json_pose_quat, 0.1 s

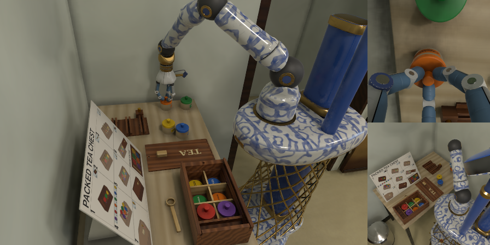R 346 -413 61, 0 0 -100, 61 79 0, 14, tips 0 -15 147, 12 8 147, -13 8 146. Base. Camera 731 631 759, -34 -72 -60, -92 39 5
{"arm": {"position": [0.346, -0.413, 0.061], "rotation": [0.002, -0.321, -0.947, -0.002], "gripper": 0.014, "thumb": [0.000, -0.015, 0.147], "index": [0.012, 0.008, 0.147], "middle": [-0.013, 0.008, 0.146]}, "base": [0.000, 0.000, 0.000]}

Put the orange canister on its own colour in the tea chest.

{"arm": {"position": [0.346, -0.412, 0.060], "gripper": 0.011, "thumb": [0.000, -0.014, 0.146], "index": [0.010, 0.006, 0.145], "middle": [-0.009, 0.006, 0.145]}}
